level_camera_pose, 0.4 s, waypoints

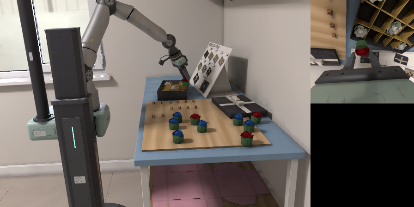R 152 352 1644, 40 91 14, -32 0 95, 42. Camera 475, -2 29 96, 100 6 0
R538588661540591514468500595042

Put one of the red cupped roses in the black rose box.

R525590700539590516463500593040
